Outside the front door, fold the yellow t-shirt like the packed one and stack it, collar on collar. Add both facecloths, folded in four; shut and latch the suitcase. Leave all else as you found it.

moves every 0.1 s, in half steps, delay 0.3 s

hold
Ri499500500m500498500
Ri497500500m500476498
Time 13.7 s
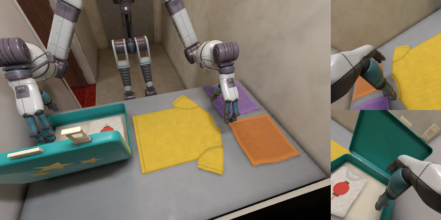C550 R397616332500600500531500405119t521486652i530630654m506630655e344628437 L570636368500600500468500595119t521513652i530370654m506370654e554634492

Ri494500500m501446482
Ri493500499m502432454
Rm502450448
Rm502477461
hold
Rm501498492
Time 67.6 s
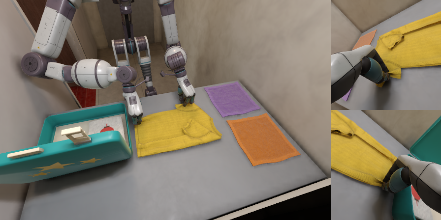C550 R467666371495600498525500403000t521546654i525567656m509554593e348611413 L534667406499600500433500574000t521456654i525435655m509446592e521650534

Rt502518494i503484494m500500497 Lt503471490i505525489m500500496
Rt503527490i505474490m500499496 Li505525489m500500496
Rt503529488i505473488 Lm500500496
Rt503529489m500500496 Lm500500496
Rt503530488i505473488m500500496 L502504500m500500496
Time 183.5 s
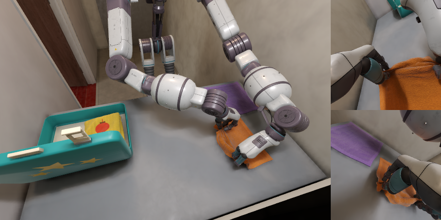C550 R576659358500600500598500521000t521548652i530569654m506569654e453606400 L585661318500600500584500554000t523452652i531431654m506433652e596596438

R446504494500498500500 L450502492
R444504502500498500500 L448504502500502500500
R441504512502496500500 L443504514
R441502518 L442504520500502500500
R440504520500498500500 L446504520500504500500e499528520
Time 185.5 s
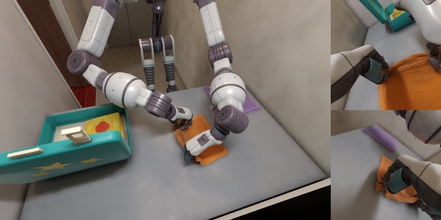C550 R521663360500600500596500530000t522548652i530569654m505568654e404606409 L534664321500600500588500548000t523452652i531431654m506433652e578609440

R475504492 L475502492
R484502495 L484502495
hold
hold
hold
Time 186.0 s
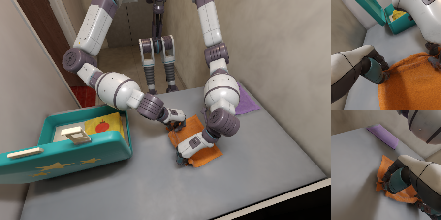C550 R515664358499600500595501531000t522548652i530568654m506568654e401605410 L527665319500600500588500547000t523452652i531431654m506433652e573607437

R500502500 L502504500
R500506500 L500508500
R500510500 L500510500
R500510500 L500510500
R500506500 L500508500
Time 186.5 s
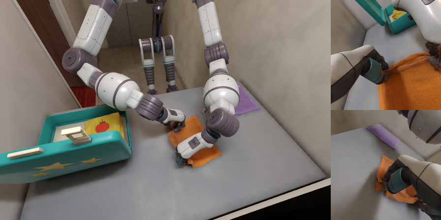C550 R514664358499600500595501531000t522548652i530568654m506568654e400605411 L527666319500600500588500547000t523452652i531431654m506433652e573607437

R500504502
hold
hold
hold
R498502498t502517494i499489496m500496498 Lt500484494i498511495m500499500
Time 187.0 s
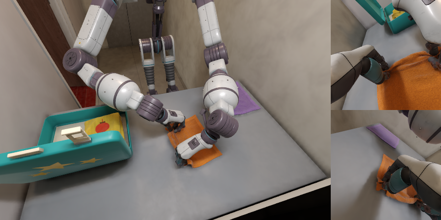C550 R514665359499600500595501531000t522548652i530568654m506568654e400605411 L527667319500600500588500547000t523452652i531431654m506434652e572608437

R496502498t500495500i500509501m500514501 L498504498t499506501i499491501m499485503
R494502498t500469502i500525501m500533501 L494504496t498531502i499475501m499469503
R492502497t500464502i500532501m500537500 L492502495t500534502i500468501m500464502
R494502498t500459500i500530500m501532499 L494500496t499541499i500473500m500471500
R494502498t500469497i500529497m501521498 L494502498t499531497i500481499m500477499
R494502498t500478496i500522496m501513498 L494502498t499522496m500485498
R494502496t500493498i500516497 L494502498t500509498m500489499
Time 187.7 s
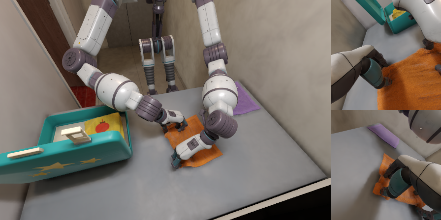C550 R513666358499600500595501530056t521520655i530594656m505600655e400605411 L526667319500600500588500547055t522479654i530405656m506402655e571607437

R494500496t500508501i500495501m500498501 L494500496t500495501i500504500m500502500
R494500498t500522502i500482502m499491501 L494500496t500482503i500510500m500510501
R494502498t500505501i500490502m499495501 L494502498t501473502i500516500m500514501
R494502498t500502501i500497501m500495501 L496504498t500498501i500496500m500501501
R492502497500500500500t500504500i500495500m500497500 L496502498t500503500i500497500m500500501
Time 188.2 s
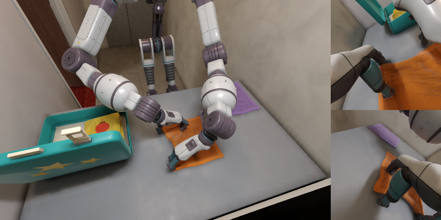C550 R512666357499600500595501531093t521501652i530615653m506615653e399605411 L525667318500600500588500547090t521501652i530394655m506387653e570607436

R492504497t500500499i500501500m500498500 L494502496t500497499i500507499m500504500
R494504498t500499500m500499500 L494504496t501485499i500517499m500508500
R494502498t500496500i500504500 L494502496t500489499i500512499m500506499
R494502498i500503500 L494502496i500505500m500505500
R494502498 L494502496t499499500i500502500m500504500
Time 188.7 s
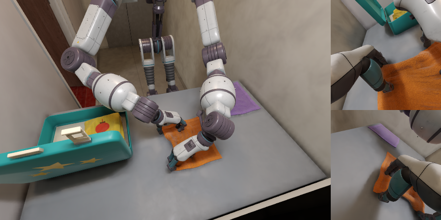C550 R510666357500600500595500531077t521510653i530607655m506608654e398605412 L523667317500600500588500547061t522484653i530407654m506398654e569606435

R494502498m500499501 L494500496t499500500
R492502497 L494502496m500502500
R492502497 L494502496m500502500
R494504498i500499500 L494502496
R494504498 L494502496
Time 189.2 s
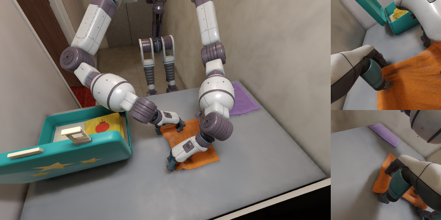C550 R508666356500600500595500531081t521507653i530610655m506609655e397604412 L522667316500600500588500547050t522479653i530413654m506405654e567605434

R494502498 L494502498m500500501
R492504497i500499500 L494502498
R494504498 L494502496
R494502498i500498500 L494504496i500501500
R494504498 L494504496
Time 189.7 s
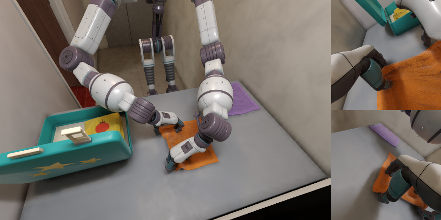C550 R507666356500600500595500531081t521507653i530609654m506608655e396604413 L520667316500600500588500547049t521479653i530413654m506407654e566604433

R494504500m500499500 L496502498
Lm500499500
L498502500
hold
Ri501499501 Lm500499501
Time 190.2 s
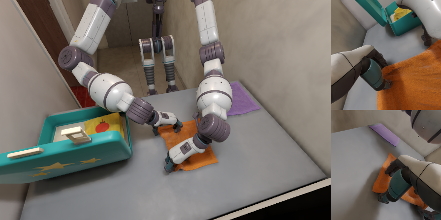C550 R506666356500600500595500531080t521507653i530608654m506608655e395604413 L519667315500600500588500547048t521479653i530414654m506407654e565604432

L500502500t500502501i500497501m500497501
L504502500t500509501i500486502m500489501
L506502502t500517501i500474501m500480501
Ri500500499 L508504503t500519500i500474500m500480501
Rm500500499 L508504503t500516499m500482500
L508504503t500511498m500487499
L506504502t500505499i500498499m500490499
R500502498m500501500 L506504502t500500499
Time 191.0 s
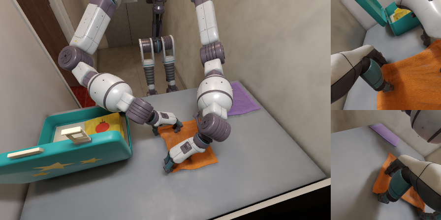C550 R505666356500600500595500531080t521507653i530607655m506608655e395604413 L520667315500600500588500547082t521494654i530391656m506392655e566604433

Ri500501500 L508502503t500498501
L508502503t500497501m500499500
Rm500500501 L508502503m500501500
L508502501i500502500m500500501
L508502501t500496500i500504500m500502501
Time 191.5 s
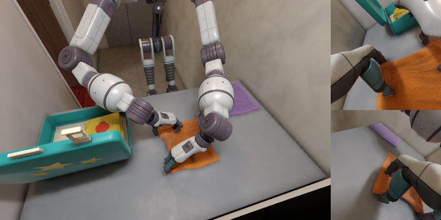C550 R505666355500600500595500531080t521507653i530608654m506608654e395604413 L522667316500600500588500547100t521501653i530384654m506378654e567605434

L508502503t500492501i500506501m500504501
Ri499500501 L508504503t500491501i500506501m500505501
L508502503t500494500m500505500
L508504503t500499500i500501500m500503500
L508504503
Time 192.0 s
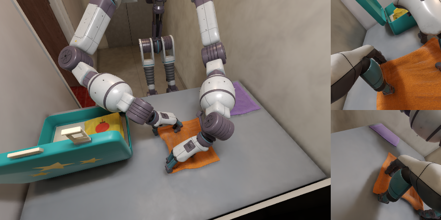C550 R505666355500600500595500531080t521507653i530608654m506608654e395604413 L523667317500600500588500547094t521497654i530387654m506379654e568606435

Rm499501501 L508502503t500502499i500500499m500502500
L508502503t500502499
Ri500499499 L506504502t500503499m500501500
Lt500501500i500501500m500503500
Rm500501500
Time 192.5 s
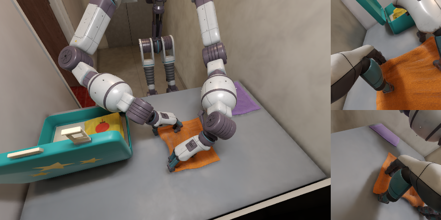C550 R505666355500600500595500531080t521507653i529609655m506608654e395604413 L525667318500600500588500547086t521492654i530390655m506382654e570606435

hold
hold
R500498500t500503500i500496500m500496500 L502498500t500494500i500504500m500503500
R502490500t500507500i500492500m500493500 L502492500t501485500i500509500m500506500
R504486502t500510500i500489500m500489500 L500488500t501476499i500515500m500509500
R504484502t500511500i500489500m500489500 L500486498t501475497i500516499m500511500
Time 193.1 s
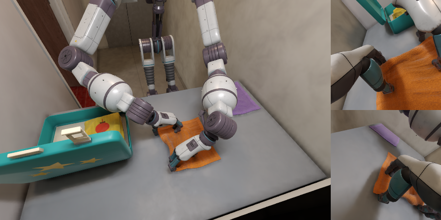C550 R505666356500600500595500531079t521508653i529607654m505608655e395604413 L526667318500600500588500547084t521493654i530392654m506385654e570607436

R504486502t500510500i500495500m500495500 L500486498t501479496i500516498m500512499
R506488502t500503500i500496500m500495500 L500486500t499507500i500499500m500500501
R506494502t500502500 L500492500t499511502i500496501m500500501
Rt500499500i500499500m500499500 Lm500501501
Rt500506499i500496500m500497499 Lm500507500
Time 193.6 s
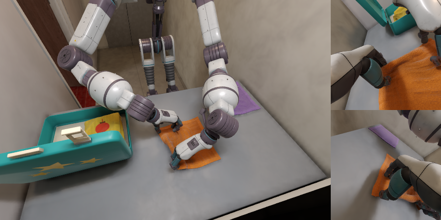C550 R507662356499600500595501531054t521521653i529595654m505596655e395603412 L526664318500600500588500547038t523465651i530413653m506399654e571606436

Rt500501500i501500500m500499500 L500500500m500505500
Rt500503500i500498500m500498500 Lm500505500
Rt500499500i500501500m500501500 Lt500497500i500501500m500501500
Ri500501500 Lt501490499i500506499m500503499
L500500500t500501500i500501500m500503500
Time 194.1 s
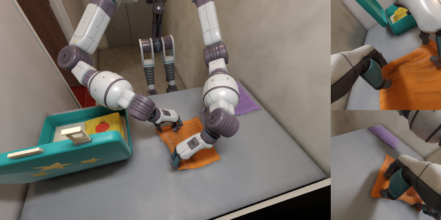C550 R507662356499600500595501531048t521523653i530592654m505592654e395603412 L526663318500600500588500547052t521477653i530407655m506402655e571606436

R504498502 L498494500i500499500
R510496505 L498486498500502500500
R514494507500502500500 L500480498
R514494507 L500480498500502500500
R515496509500502500500 L504484498500504500500
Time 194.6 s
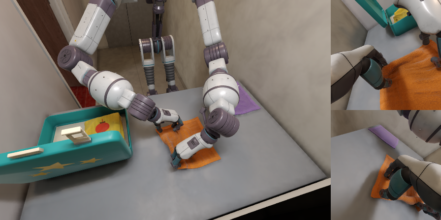C550 R508661357499600500595501531050t521523653i530593654m505593654e396603412 L526662318500600500589500547049t521476653i530408654m506406655e572606435

R517496509500502498500 L508486497500504500500
R519496509500502498500 L518490499500504500500
R521496510500504500500 L528492502502506500500
R523498512 L534494500502508500500
R523500512 L534498500500508500500
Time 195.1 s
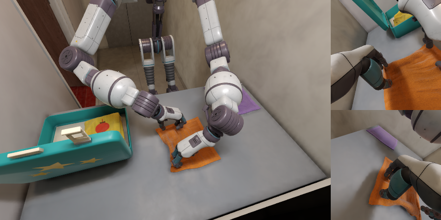C550 R512660359500600500596500529050t521523653i530593654m505593654e397604412 L528657317500600500590500544050t521477653i530407654m506407655e573603434

R523504510 L534508500500508500500
R523504510500502500500 L532514500500508500500
R523504512 L526518500500506500500
R521506512 L518522499500506500500
R517508509 L508524499
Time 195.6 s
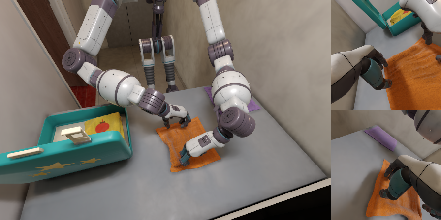C550 R518660362500600500596500527050t521523653i530593654m505593654e400605411 L536658317500600500593500538050t521477653i530407654m506407655e575601433

R514508507500502500500 L500524496
R510512507 L494522498
R508514505 L492516495
R504514502 L490512495
R502512500 L488508495
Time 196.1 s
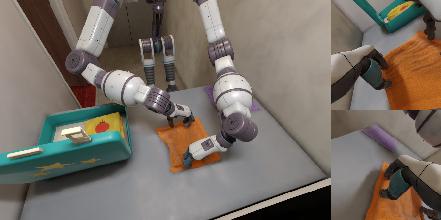C550 R523662364499600500597500526050t521523653i530593654m505593654e403607411 L539664317500600500594500534050t521477653i530407654m506407655e575599432

R500508500 L492506497
L498502498
L500500500
hold
R500502500
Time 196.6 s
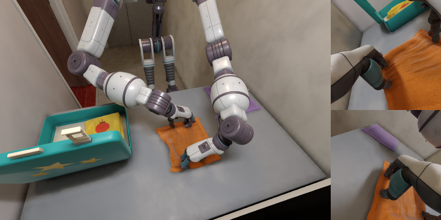C550 R524665364500600500597500526050t521523653i530593654m505593654e404608412 L537666316500600500594500534050t521477653i530407654m506407655e572599430

R500506500 L500506500
R500510500 L500510500
R500512500 L500512502
R500510500 L500510502
R498510500
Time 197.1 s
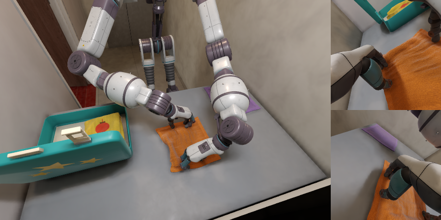C550 R524666364500600500597500526050t521523653i530593654m505593654e404609412 L537667316500600500594500534050t521477653i530407654m506407655e571599430

R498510500
Rm501500501 Lm499500500
Rt500501501 Li500499501
Ri500500501
Rm500501501 Lm500499500
Rt500502500i500499500m500499500 Lt500498500i500501500m500501500
Rt500505500i500496500m500495500 Lt500495500i500505500m500505500
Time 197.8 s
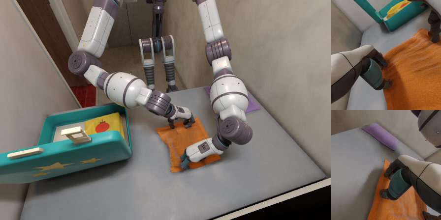C550 R524666364500600500597500525050t521522654i530593655m506593654e404609412 L536667316500600499594501534050t521477653i530408655m505407654e571599430

R498508500t500506500i500494500 Li500506500
Rm500495500 Lt500495500
Rt500506500i500494500m500495500 L502508500t500496500i500506500m500504500
R500506498t500506499i500494499m500495500 Lt500496500i500506500m500504500
Rt500506499i500493499m500495500 Lt500496500i500506500m500504500
R500508498t500506500i500494500m500495500 Lt500495500i500507500m500504501
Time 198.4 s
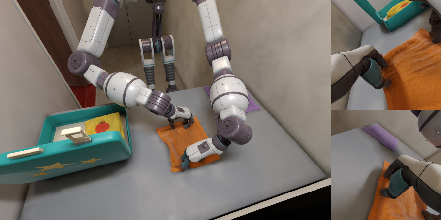C550 R523666365500600500597500526040t521527654i530587655m506587654e404609412 L536667316500600499594501534040t521473653i529413655m505412654e571599430

Rm500496500 Lt500495500i500507500m500504501
Rt500504500i500496500m500496500 L502508500t500495500i500507500m500505500
R498508500t500506500i500494500m500496500 Lt500495500i500507500m500506500
Rt501507499m500496500 Lt500495500i500507500m500506500
R500510500i500495500m500496500 Lt500495500i500507499m500505500
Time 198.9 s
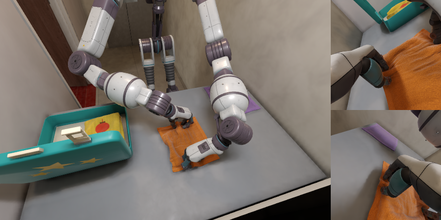C550 R524666364500600500597500526026t521533654i530579655m506580654e404609412 L536667316500600500594501534026t521467653i529422655m505419655e571599430

Rt501506500i500494500m500496501 Lt500495500i501508499m500506500
R500508500i500494500m500496500 Lt500494500i501507500m500505500
R498508500t500504500i500494500m500496500 Lt500494500i500505500m500505500
Rt500506500i500494500m500495500 Lt500494500i500506500m500505500
Ri500494499 L502510500t500493500i500506499m500505500
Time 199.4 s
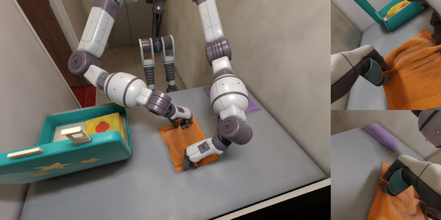C550 R524666364500600500597500526012t521540654i530571655m506574655e404609412 L536667316500600500594500534010t522461654i530432655m505428655e571599430

Rt500506499i500493499m500495500 Lt500492499m500505500
Rt500502499i500493499m500495500 Lt500497499i500503499m500506500
Ri500498499m500495500 Lm500506500
Rm500495500 Lt500492498i499506498m501501499
Rm500495500 L502508500t500487497i499507498m501500499
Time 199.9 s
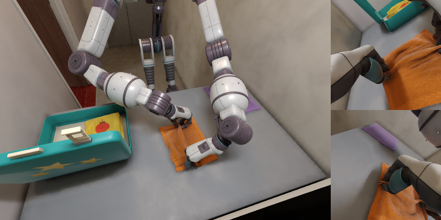C550 R524666365500600500597500526004t521542654i530566656m506567655e404609412 L536667316500600500594500534003t522458655i530435656m505434655e571599430

Rt501505499i500495499m500500499 Lt501484496i499509497m501501498
Rt501509498i500492498m500500499
Rt501511497i500491497m500499498 L500510498
hold
Rt501511497 L500508500
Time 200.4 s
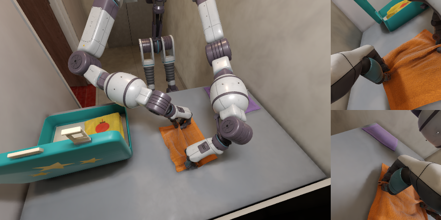C550 R524666365500600500597500526002t521542654i530566655m506564654e404609412 L536667316500600500594500534002t522458654i530436655m506435654e571599430

hold
R500510500
hold
L500510500
hold
R498508500
